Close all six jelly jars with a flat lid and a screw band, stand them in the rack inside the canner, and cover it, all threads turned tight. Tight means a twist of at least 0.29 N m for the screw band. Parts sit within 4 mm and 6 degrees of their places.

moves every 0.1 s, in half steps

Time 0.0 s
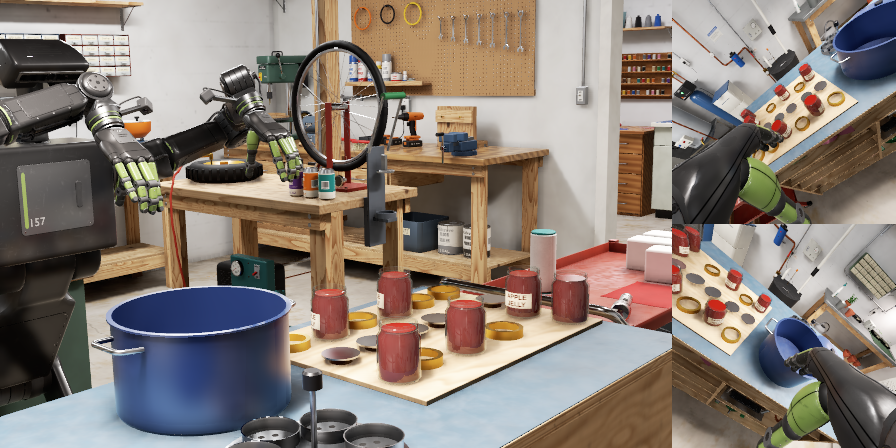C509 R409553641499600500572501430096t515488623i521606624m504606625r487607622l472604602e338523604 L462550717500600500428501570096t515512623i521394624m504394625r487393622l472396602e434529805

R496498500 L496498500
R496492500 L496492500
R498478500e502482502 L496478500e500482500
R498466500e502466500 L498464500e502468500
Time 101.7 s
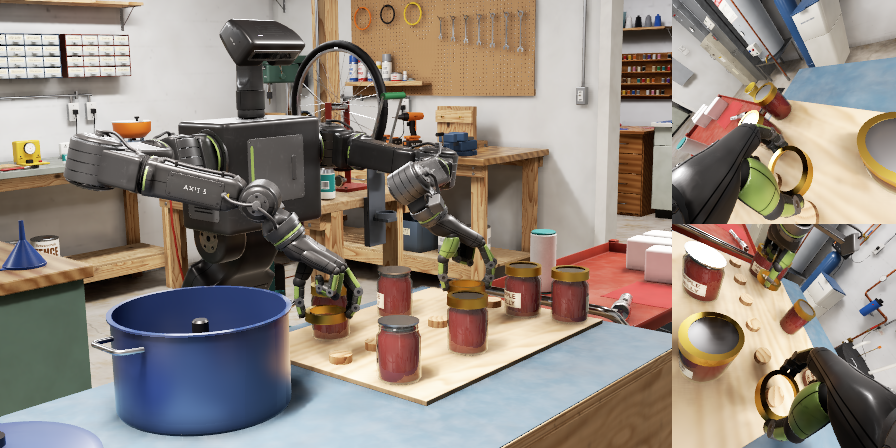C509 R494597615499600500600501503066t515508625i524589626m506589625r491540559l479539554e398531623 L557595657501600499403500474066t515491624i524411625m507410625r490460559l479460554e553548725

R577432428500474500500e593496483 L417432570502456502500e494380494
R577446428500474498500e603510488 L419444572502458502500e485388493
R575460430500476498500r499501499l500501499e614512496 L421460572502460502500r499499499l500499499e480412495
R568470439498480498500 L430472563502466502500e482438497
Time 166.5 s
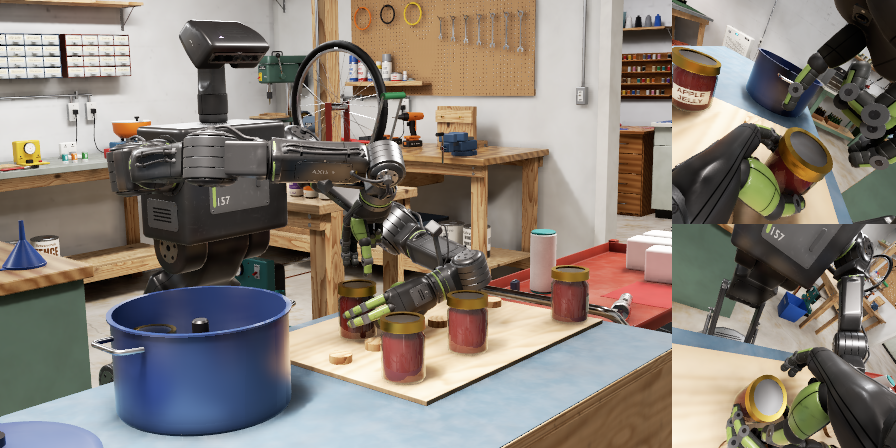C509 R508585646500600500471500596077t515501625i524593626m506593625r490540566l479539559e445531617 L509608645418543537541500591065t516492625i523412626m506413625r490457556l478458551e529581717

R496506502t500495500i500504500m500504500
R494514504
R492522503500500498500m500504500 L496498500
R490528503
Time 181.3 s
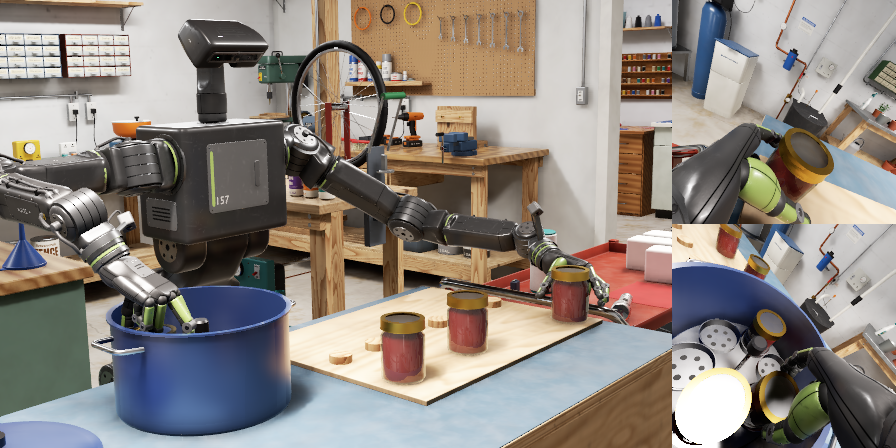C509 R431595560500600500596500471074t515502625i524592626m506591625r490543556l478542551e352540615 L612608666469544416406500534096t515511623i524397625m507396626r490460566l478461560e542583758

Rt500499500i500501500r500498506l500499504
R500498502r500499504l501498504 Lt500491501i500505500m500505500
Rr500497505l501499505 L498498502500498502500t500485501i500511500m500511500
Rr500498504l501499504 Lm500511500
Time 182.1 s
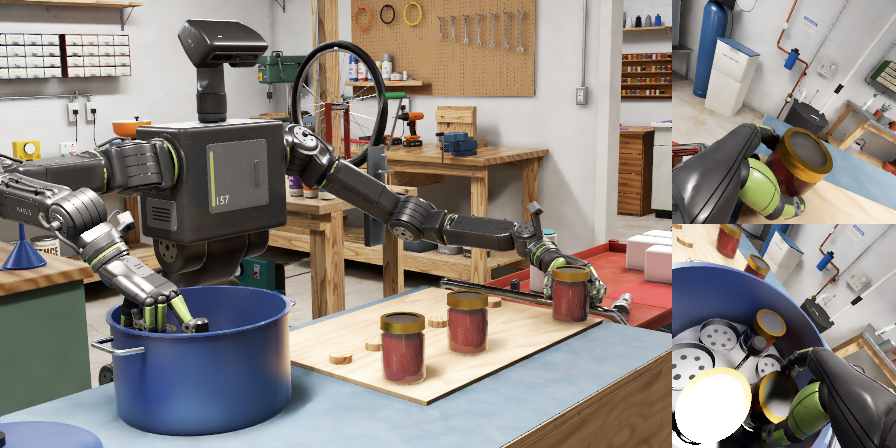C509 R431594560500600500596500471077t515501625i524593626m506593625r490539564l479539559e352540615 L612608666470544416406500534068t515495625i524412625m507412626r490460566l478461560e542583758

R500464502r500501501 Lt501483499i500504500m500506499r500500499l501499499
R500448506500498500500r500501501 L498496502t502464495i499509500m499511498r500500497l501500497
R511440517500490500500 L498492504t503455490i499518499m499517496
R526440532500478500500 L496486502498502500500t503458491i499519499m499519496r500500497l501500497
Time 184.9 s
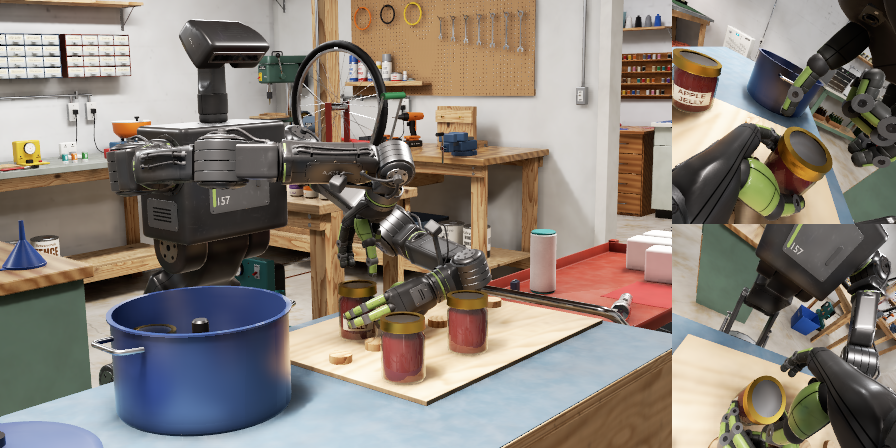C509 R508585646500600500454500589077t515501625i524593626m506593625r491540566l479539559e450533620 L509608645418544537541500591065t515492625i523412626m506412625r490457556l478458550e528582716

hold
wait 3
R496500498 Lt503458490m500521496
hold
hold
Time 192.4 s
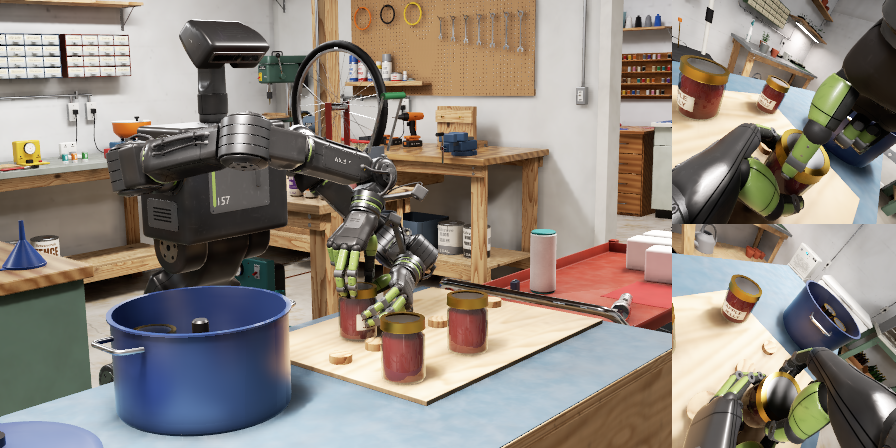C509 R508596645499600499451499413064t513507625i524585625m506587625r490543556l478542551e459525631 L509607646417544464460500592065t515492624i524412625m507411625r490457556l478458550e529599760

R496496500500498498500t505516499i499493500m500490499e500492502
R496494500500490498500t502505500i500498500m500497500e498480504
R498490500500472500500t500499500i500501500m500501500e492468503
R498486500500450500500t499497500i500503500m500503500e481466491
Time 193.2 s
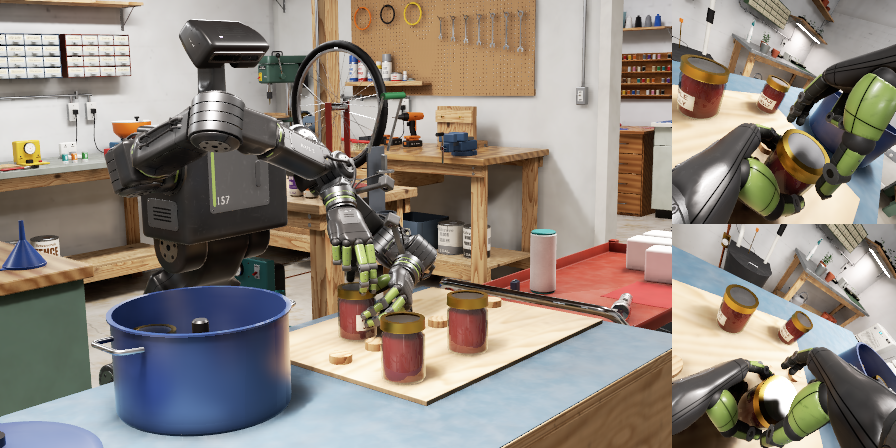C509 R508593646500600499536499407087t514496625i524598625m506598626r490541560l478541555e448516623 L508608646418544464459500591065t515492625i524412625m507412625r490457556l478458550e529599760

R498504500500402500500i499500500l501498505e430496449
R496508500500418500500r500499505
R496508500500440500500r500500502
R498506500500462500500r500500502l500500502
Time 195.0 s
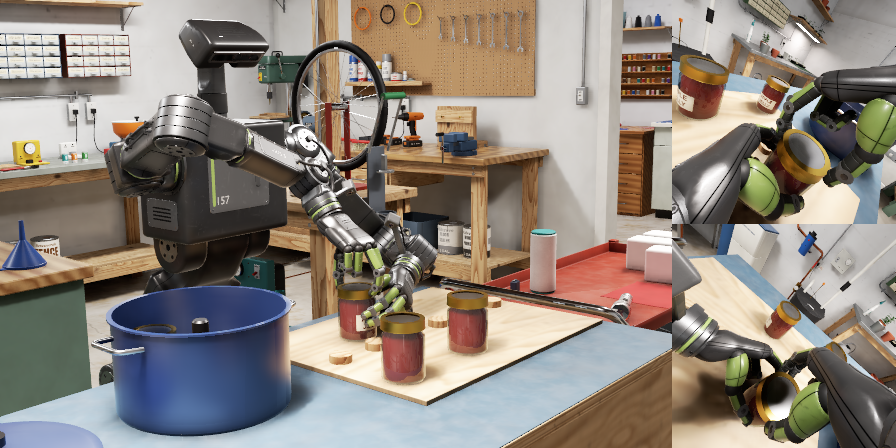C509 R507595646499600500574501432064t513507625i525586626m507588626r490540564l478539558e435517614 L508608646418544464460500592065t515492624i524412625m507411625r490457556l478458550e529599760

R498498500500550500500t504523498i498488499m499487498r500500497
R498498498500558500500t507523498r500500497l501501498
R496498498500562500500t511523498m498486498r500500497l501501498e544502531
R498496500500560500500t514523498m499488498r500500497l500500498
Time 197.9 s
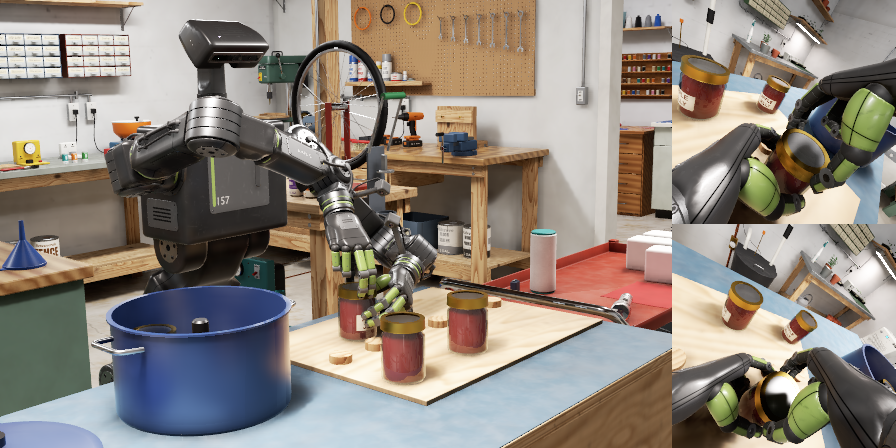C509 R507596645500600500531500405067t515505625i524587625m506587625r490540566l478539559e447518621 L509608646418544464459500591065t516492624i524412625m507411626r490457556l478458550e529599760

Rt500499500i500501500m500500501
R498498502500506500500t501510500i499497500m500497499r500500499l501500499 Lt501459490
R498498502500516500500t501521499i499493500m500492498r500500497l501500497
R498498500500528500500t502527498i499488500m500488498
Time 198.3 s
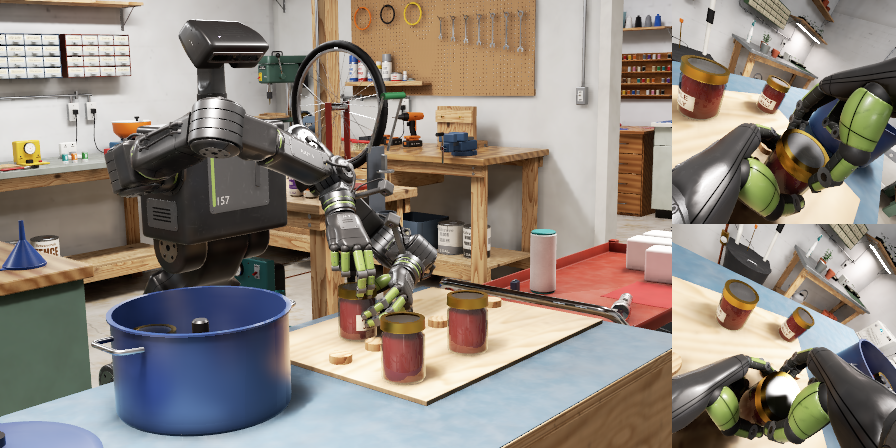C509 R507596646500600500522500403065t513506625i524586625m506587625r490540564l479539558e448519622 L508608646418544464460500591065t515491624i524412625m507411626r490457556l478458550e529599760

R498498500500538500500m500487498r500500497e521506516
R498496498500542500500t506527497i498487499m499485498r500500497l501500498
R496496498500542500500t509527497l501501498
R494498498500534500500t511527497r500500497l500501498
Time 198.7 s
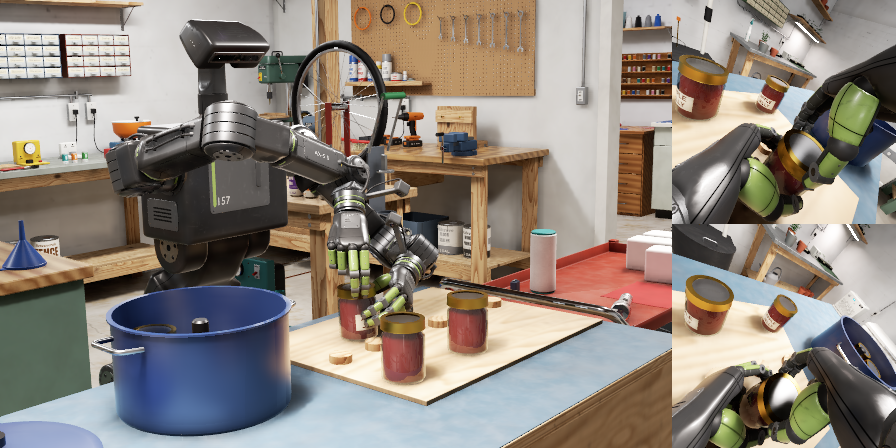C509 R508595645500600500494500400063t508507624i525583625m507587625r490540561l479540555e453520626 L508607646417544465461500592065t513491624i524412626m507411626r490457556l478458550e529599760

R494498498500524500500t513527497i497490499r500500497l500500498
R494498498500514500500t515528497l500500498
Rt516528497r500501497l500501498 Lt506459491
Rt517528497l500501498 L498502500
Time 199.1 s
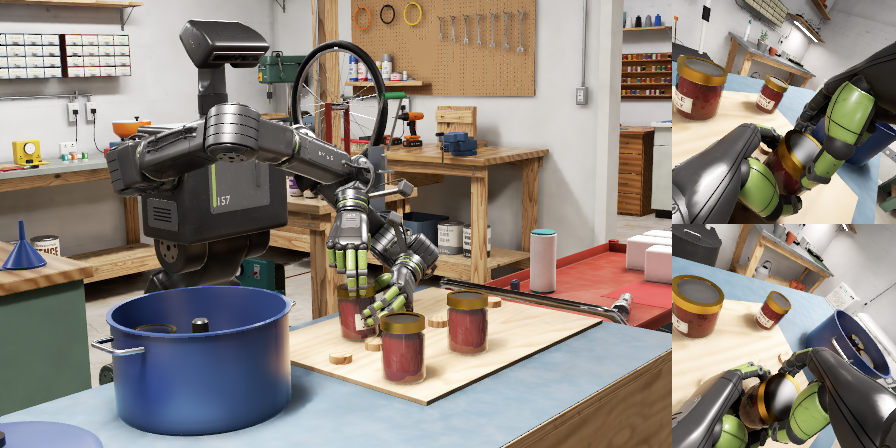C509 R508595645500600499488499401063t508507624i525583625m508587625r490541558l479541553e454521627 L509607646417544466462500592065t512491624i525412626m508411626r490457556l478458550e529599759

Lt508459491
Rt513521499i497492500m498488499 L498504500t506468495i498516499m499518497
Rt503507500i499497500m499496500 Lt502489500i499506500m499506500
R496500498502502500500t498499500i500501500m500501500r500500501l500500501 L496504500500492500500t499501500i500499500m500499500
R496500500502490500500t498497500i500503500m500503500 Lt499503500i500497500m500497500
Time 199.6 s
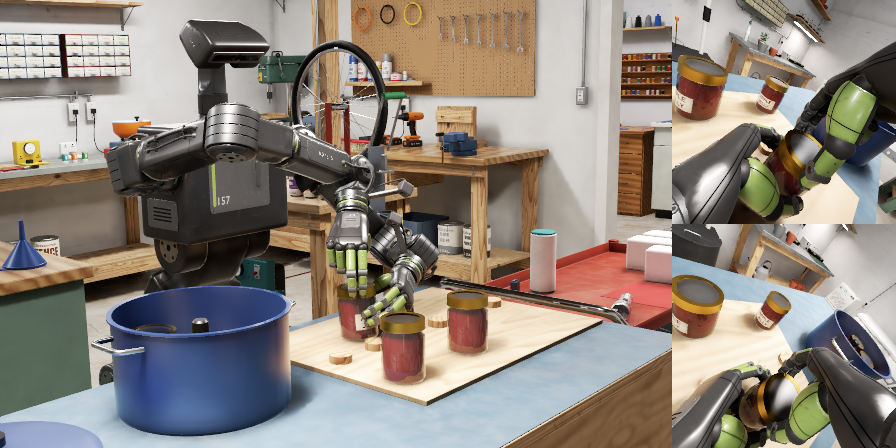C509 R508595645500600500488500401065t509506624i525584625m508588626r490541557l478541552e454521627 L509607646417544465461500592067t513493624i525411626m508410626r490457556l478458550e529599760

R494500500500478500500t499496500i500505500m500505500 L496502502t499504500i500495500m500495500
R494498500500482500500t502487500i499513500m499513500r500499504l501498502e492492495 Lt501518498i499483498m499483499r500502504l500501504
Rt504490500i498516499m499510500r500499504l501498503 Lt502517499i499483498m499483499r500501503l500501503
Rt505494500i499510500l500499502 Lt502511500i499490499m499490499r500502507l501502506
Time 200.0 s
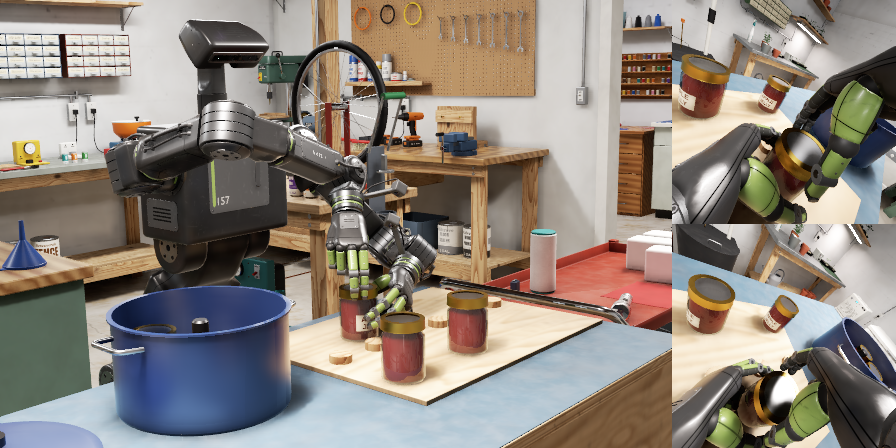C509 R507595645500600500500500400088t510495624i525597626m507599626r490540561l479539554e452520625 L508608646418544463459500591096t513508623i524396624m507396626r490458558l478459553e529599761

Rt504500500i499502500m499501500r500500502l500500502 Lt501501501i499502501m499502500r500501504l500501502
Rr500500502l500500502 Lr500500504l501502503
Rr500500502 Lt501498501i500504501m500504500r500500502l501501503
Rt501500500r500500502l500500502 L496498498r500500502
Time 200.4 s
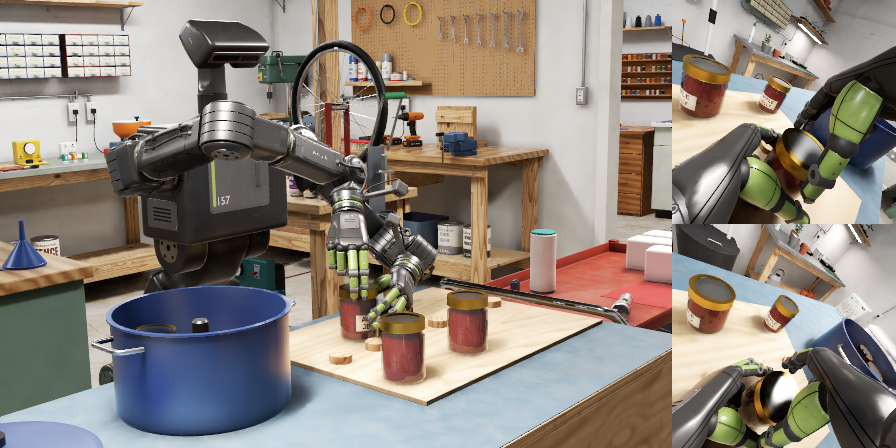C509 R507595645500600500499500400090t514495624i524599626m506600626r490540563l479539557e452520625 L509608646418544463459500591096t514509624i523398625m506397626r490459563l479461557e529599761

Rr500500502 L494496496r500500502
Rl500500502 Lr500500502l500500501
Rr500500502 Lr500501501l500500501
Lr500501501
hold
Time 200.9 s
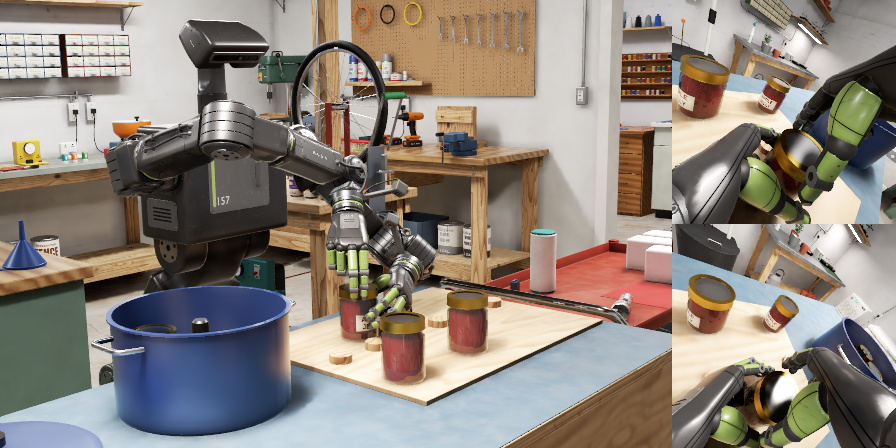C509 R507595645500600500500500400090t515495624i524599626m506600626r490540566l478539559e452520625 L508608645418544463459500591095t515508624i524398625m507398625r490459566l479461559e529599760

Rt500511500i500489500m500489500 L502498502t500502500i500498500m500498500
R498500500 L508494505
Rt500510500i500490500m500489500 L523490510i500498500
Rt500510500i500490500m500488500 L539486513t500501500
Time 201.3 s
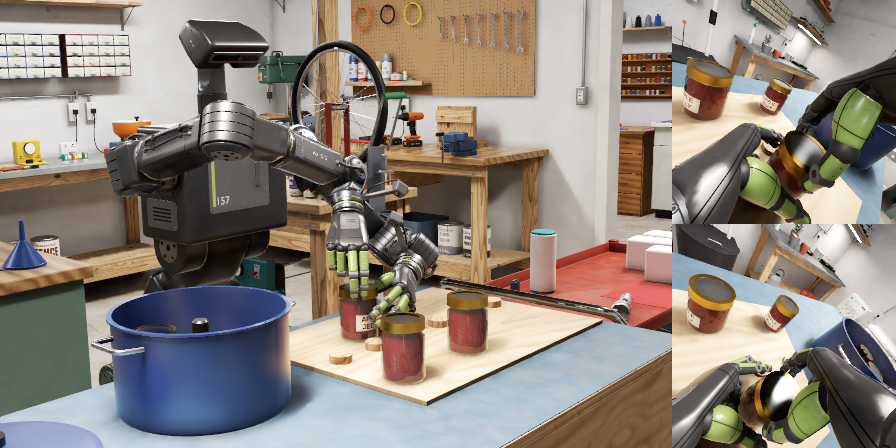C509 R507596645500600500499500400069t515505625i524589626m506589626r490540566l478539559e452520625 L511607646418544463458500591096t515510624i524396625m507396625r490460566l479461559e529598761

Rt500503500i500499500m500498500 L559486514500498500500
Rt501513500i500495500m500495499r500500498l501500499 L581482512500494500500
Rt501523498i499491500m500491498r500500497l501500497 L599482509500490500500
Rt502526498i499489500m500488498 L611482504500486500500
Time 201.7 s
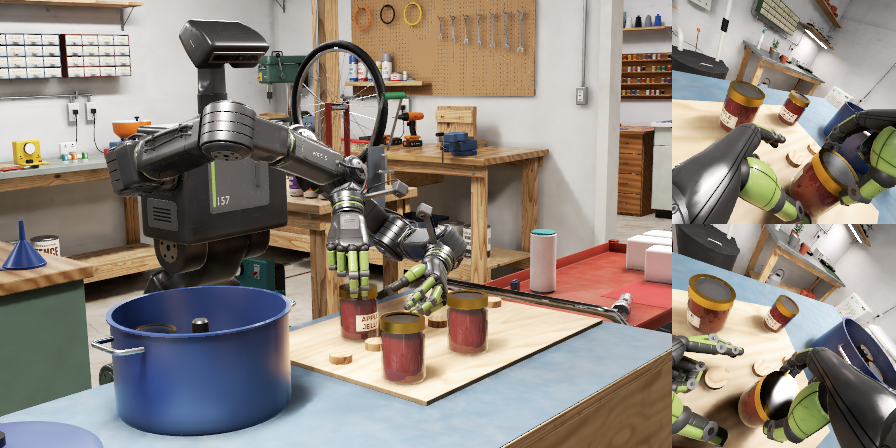C509 R507596645500600500500500400065t515507625i524587626m506588625r490540565l479539558e452520625 L529603649420544459454500589096t515511624i524398625m507396625r490460566l479461559e533595762

R496494498t502526496i499487499m500486497r500500497 L612484496500484500500
R496488498i499486499r500500497l501501498 L613484488500484498500
R491476491500504500500l501501498 L602486470500484498500
R484458479500508500500t501526497m500486498r500500497l500501498 L583488452500484500500
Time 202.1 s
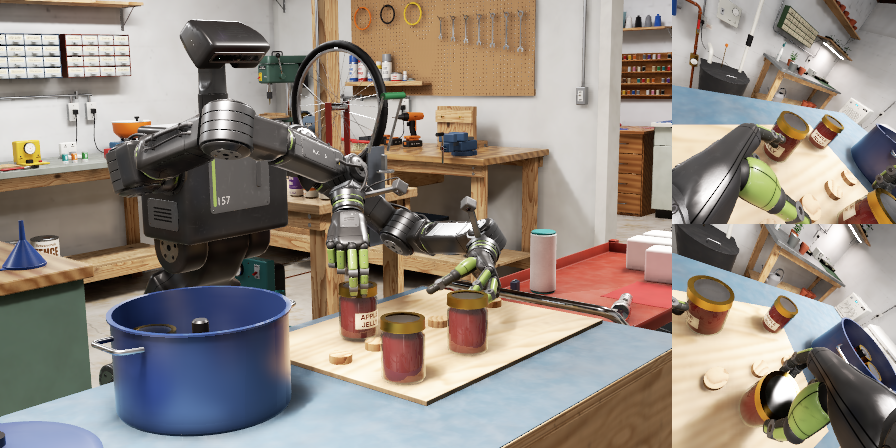C509 R507594645500600500498500400064t516508624i524586626m506587625r491540561l479540555e451519625 L554601646425544450444500583096t515511623i524398625m507396625r490460566l479461559e537590754

R473444462500516500500 L562492437500484500500
R460430445500524500500m500487498r500500497l500500498 L539494433500486498500
R451422431500528500500e443444482 L522496440500490498500
R446420422500532500500i499488499r500501498l500501498e437432491 L509498461500494498500
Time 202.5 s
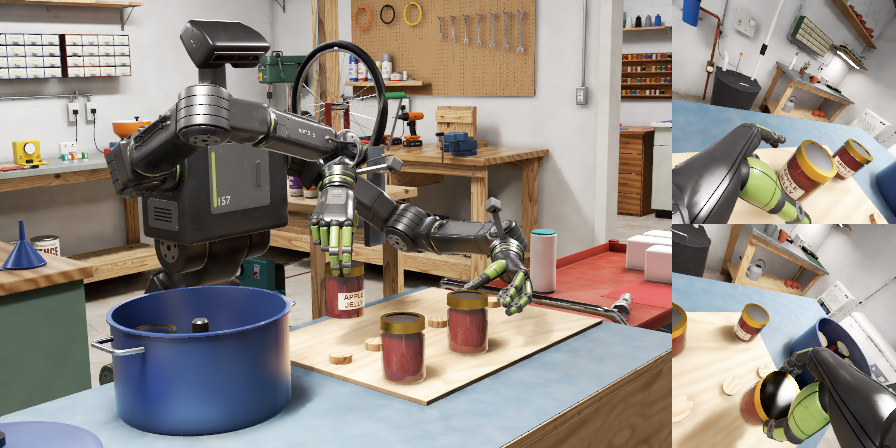C509 R500580633500600500482500402064t515507625i524586626m506587625r491540559l479540553e441511620 L566600632430543443437500578096t515511623i524398625m507396625r490460566l479461559e538585739

R444418418500536500500e438434499 L501498482
R444420416500538500500e438450497 L498498494
R444422418498536500500r499501499l500501499e443464494 L498496500500498500500
R444424416498536500500e448464502
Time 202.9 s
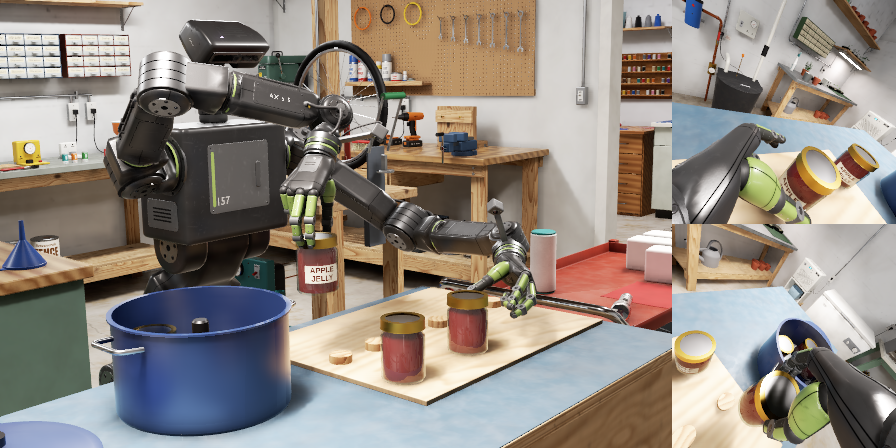C509 R488564614500600500456500410064t516507625i524586625m506587625r491541557l479541552e426499619 L566600629431543442436500577096t515511623i524398625m507396625r490460566l479461559e537584736

R441434412500536500500e454474501
R439450410500536500500r500501499e461494491
R437468404500536500500e467508482
R434488401498536500500e472516480
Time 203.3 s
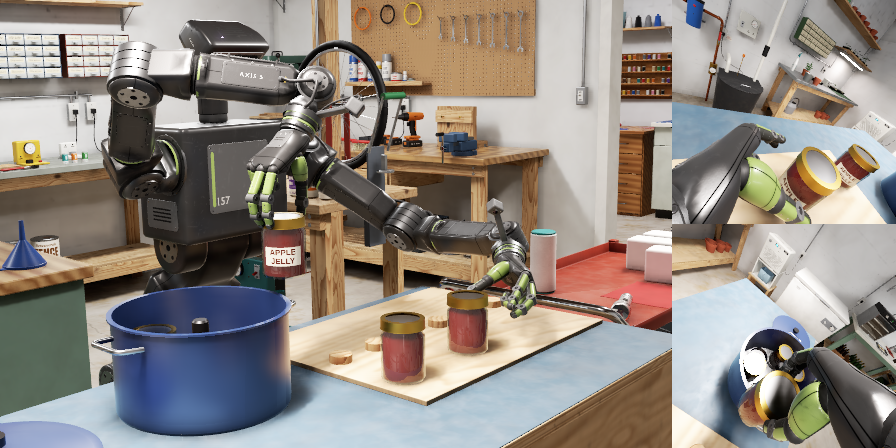C509 R475553593501600501433501426064t516507625i524586625m506587625r490542556l478542551e416496617 L566600629431543442436500577096t515511623i524398625m507396625r490460566l479461559e537584736

R432502399498536502500e478524480
R432508399500536502500e486528479
R434508401498536500500e490534477
R437510404498534500500e498538478
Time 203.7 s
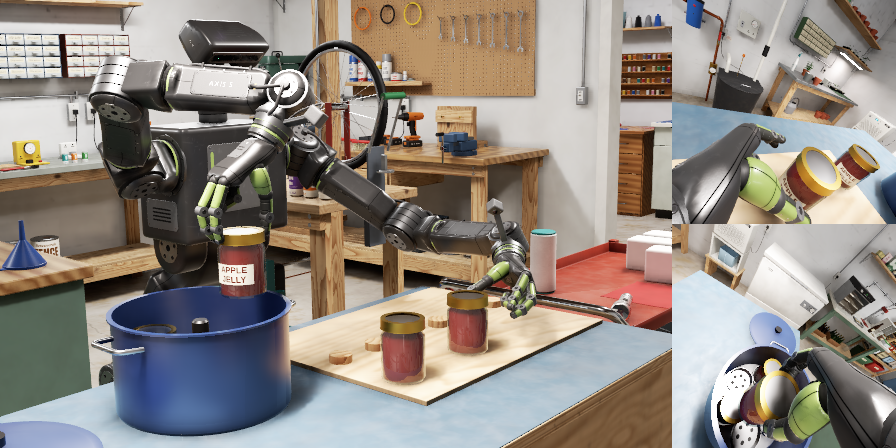C509 R461555570500600501415500448064t516508625i524586625m506587625r490542556l478542551e411502612 L566600629431543442436500577096t515511623i524398625m507396625r490460566l479461559e537584736

R446508420498528500500e509532485 L498498502
R458504441498522500500e515524491
R473500464498514500500e516516495
R489496485498506500500
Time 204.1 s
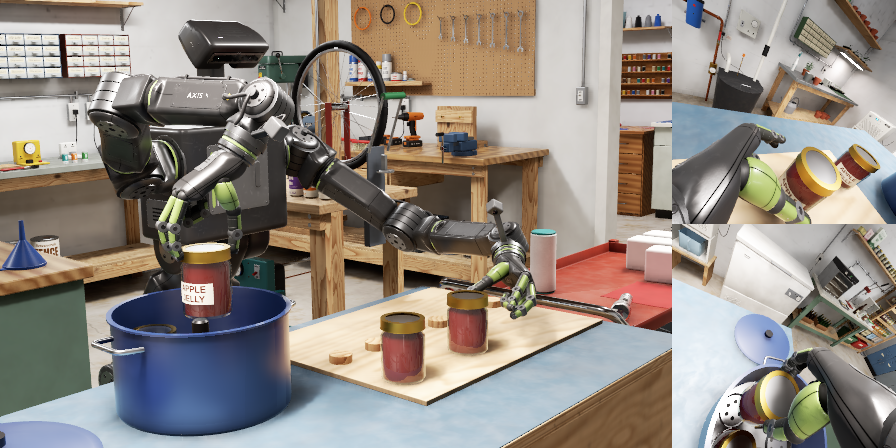C509 R451558555500600501407500464064t516508625i524586625m506587625r490542556l478542551e412507609 L566600629431544442436500577096t515511623i524398625m507396625r490460566l479461559e537584736

R498494496
hold
hold
Rt500527496r500501500
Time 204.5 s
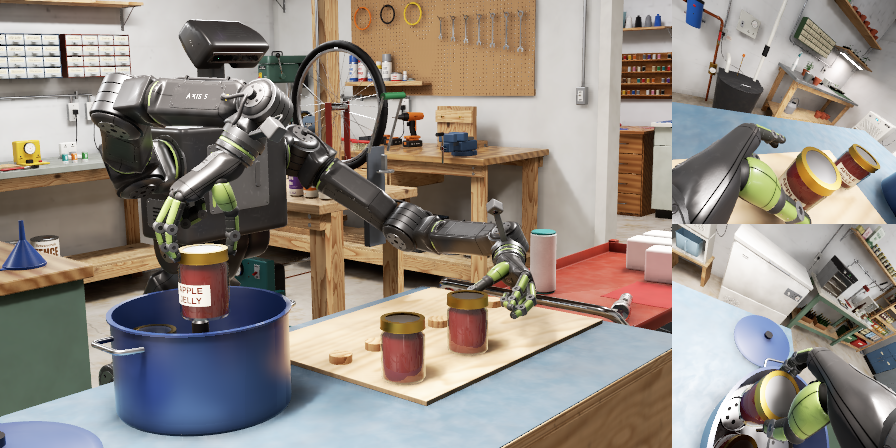C509 R451558554500600500407500464064t516508625i524586625m506587625r490542556l478542551e412508609 L566600629431543442436500577096t515511623i524398625m507396625r490460566l479461559e537584736

hold
hold
R498494506
R501492508 L500496506
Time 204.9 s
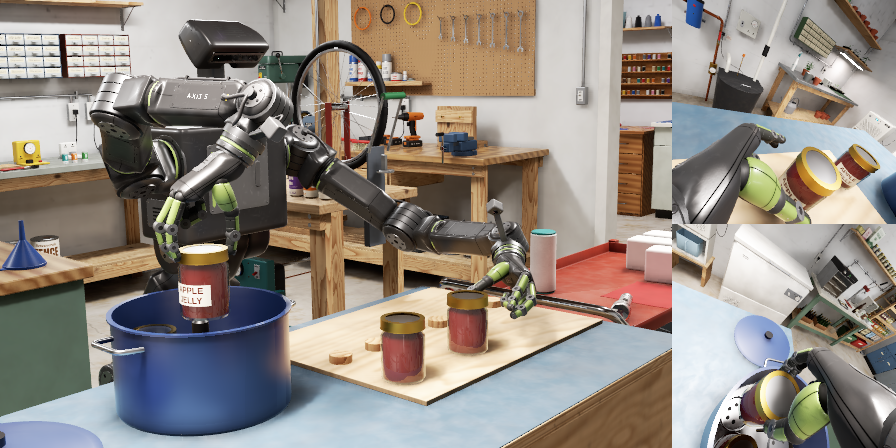C509 R451558554500600500407500464064t515508624i524586625m506587625r490543556l478542551e412508609 L566600629431543442436500577096t515511623i524398625m507396625r490460566l479461559e537584736

hold
R500494506
hold
hold
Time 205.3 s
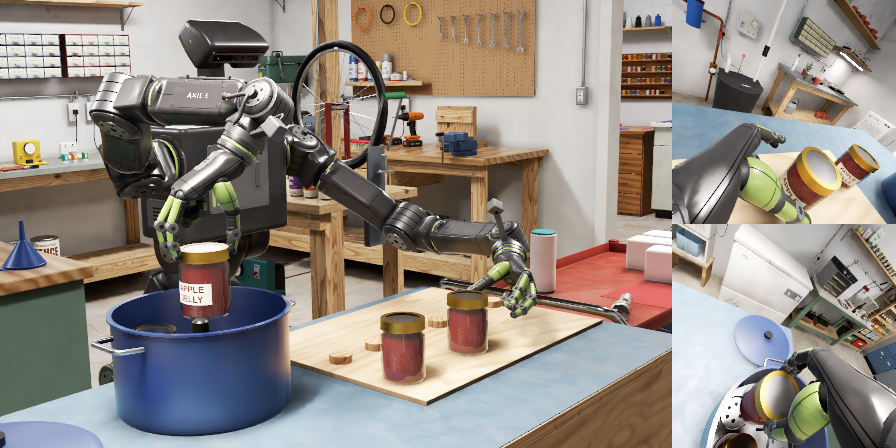C509 R451557554500600500407500464064t515508624i524586625m506587625r490543556l478542551e412508609 L566600629431543442436500577096t515511623i524398625m507396625r490460566l479461559e537584736

L503496510
L507496516
L509496519
L509496519502500500500
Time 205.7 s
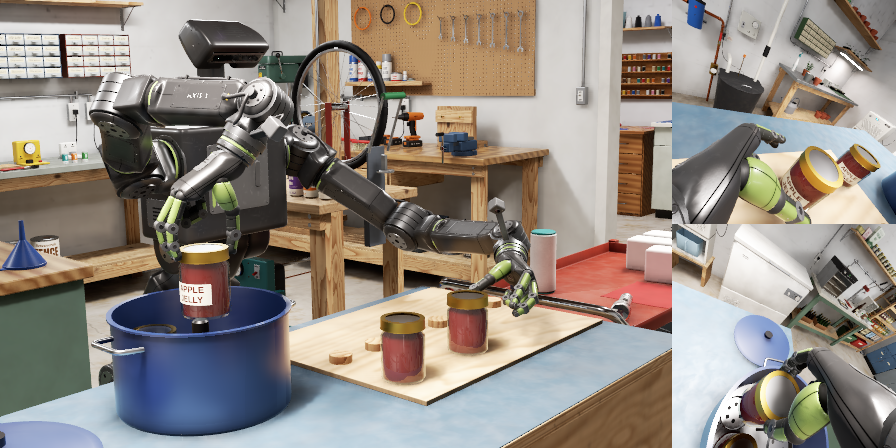C509 R451557554500600500407500464064t515508624i524586625m506587625r490543556l478542551e412508609 L568600632431544442436500577096t515511623i524398625m507396625r490460566l479461559e538584738

L505496514
hold
hold
R498504504 L494500500
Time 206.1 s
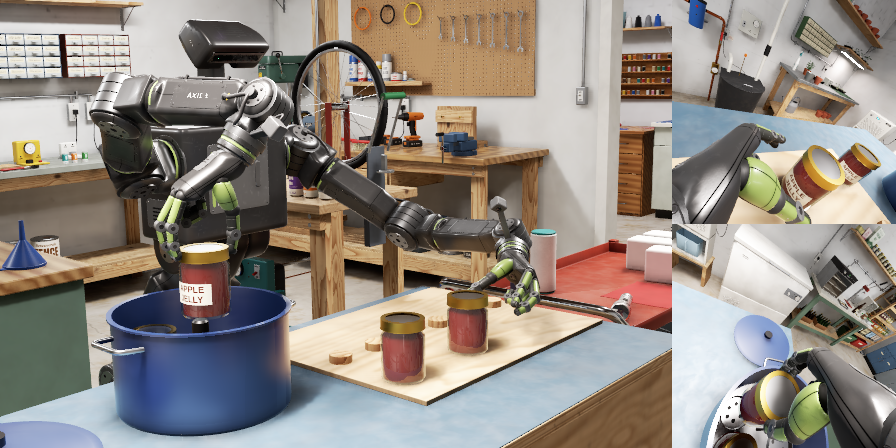C509 R451557554500600500407500464064t515508624i524586625m506587625r490543556l478542551e412508609 L569600633431544443436499577096t515511623i524398625m507396625r490460566l479461559e538584739

R496516504 L488504495
R496536502 L481508487
R496554500 L475512484498500498500
R496572500500502500500 L470516480e491506489
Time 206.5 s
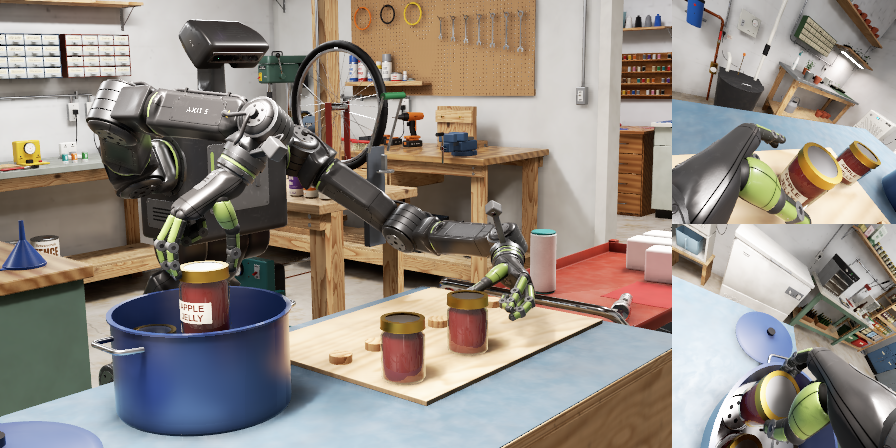C509 R451566554500600500407500464064t515508624i524586625m506587625r490543556l478542551e411511607 L565602630431544442436500577096t515511623i524398625m507396625r490460566l479461559e537585738

R498584502 L468516478
R498584504e509534489 L470514480
R498576504t502526497i498487500e505540490 L473514482
R498556504e505544488 L479508488
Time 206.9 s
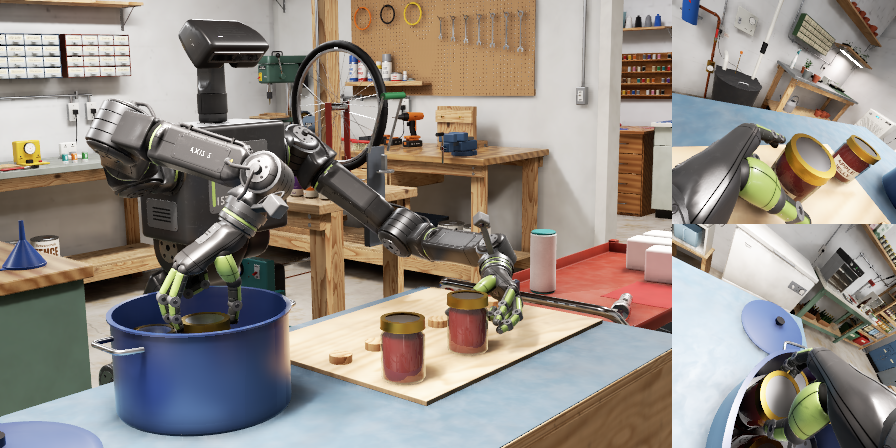C509 R450585554500600500406500465064t515508624i524586625m506587625r490543556l478542551e411519605 L559606625431544442436500577096t515511623i524398625m507396625r490460566l479461559e535587736

R498544504e505536492 L483506491
R500530504e510520497 L490504495
R500520504 L494502500
R500510504
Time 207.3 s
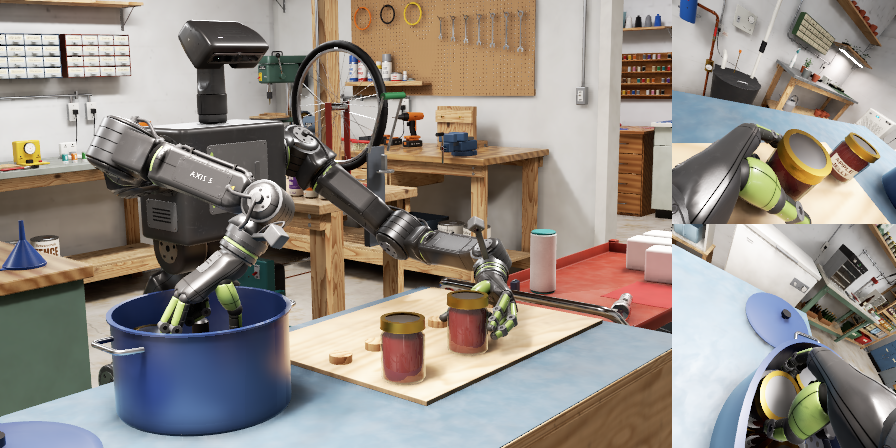C509 R450594554500600501406500465064t515508624i523586626m506587625r490543556l478542551e412525603 L556607623431544442436500577096t515511623i524398625m507396625r490460566l479461559e534588734

R500504504
hold
hold
hold
R498502504t501520498i499490499m500490499 Lt500493501i500504500m500506500
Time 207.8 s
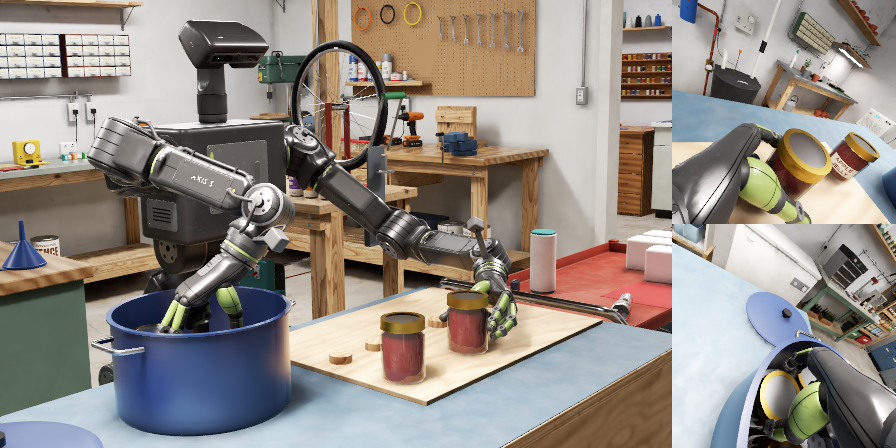C509 R450595554500600500406500465064t515508624i523586626m506587625r490543556l478542551e412525603 L556607623431544442436500577096t515511623i524398625m507396625r490460566l479461559e534588734

R498502504500498500500t500507500i500497500m500497500 Lt500487501i500510500m500512500
Rt500499500i500501500m500501500 Lt500487501m500512500
R498500502t500497500i500503500m500503500 Lm500512500
R500494502t500495500i500505500m500505500 Lt500506499i500507499m500512500
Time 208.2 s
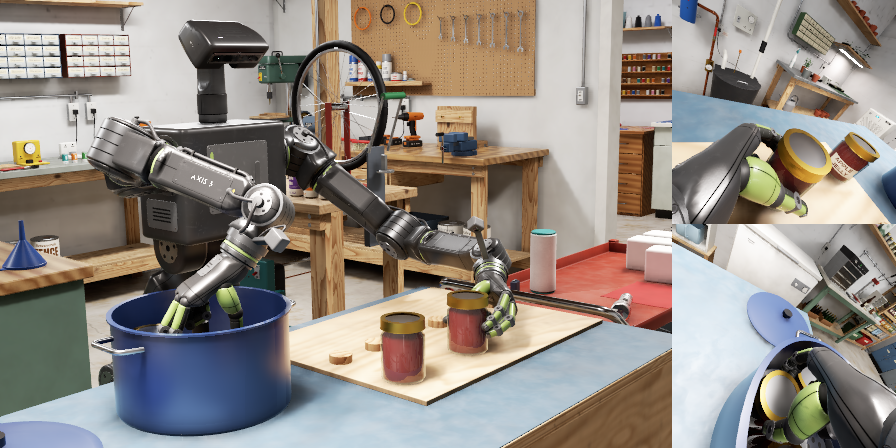C509 R450595554500600500407500464068t516505624i524588626m506589625r490543556l478542551e412525603 L556607623431544442436500577073t515497626i524408626m506409625r490460566l479461559e534588734

R500484502500502500500t499493500i500507500m500506500r500499502l501498502 Lt500512498i500510500m500512500
R498464504t499495500i500504500m500503500r500498506l500499503 Li500511500m500499500
R499448508500498500500t499498500i500501500r500499505l501498506 L496496504t500494500i500499500m500501499
R505440516500486500500t500501500r500499503l500499504 L494492504t500478502i499503500m500506499r500500498l500499498
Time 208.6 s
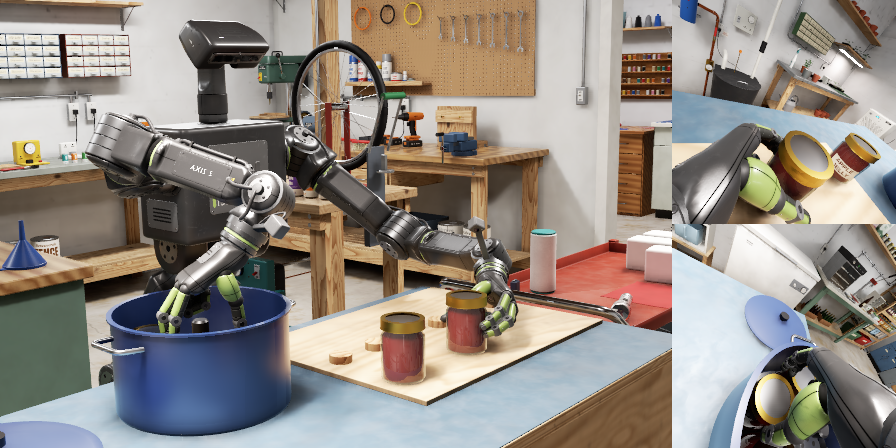C509 R451589554500600500407500464079t515500624i524594626m506593625r490541561l479540554e411522604 L556607623431544442436500576078t515507625i524415626m507413626r490460566l479461559e534588734

R514440527500470500500i500499500r500500502e482464507 L492488507500502500500t501464500i499510500m499514497r500500497l501500497
R525450544498450500500r500500502l500500502e473460508 L481482513500506500500t502460496i499517499m499519496l501500497
R537464561498430500500r500500502e463464509 L461476521498512500500i499517499r500500497l501500497
R546480577500412500500r500500502l500500502e456474507 L438474531498518500500t504462494i499518498m500521495r500500497
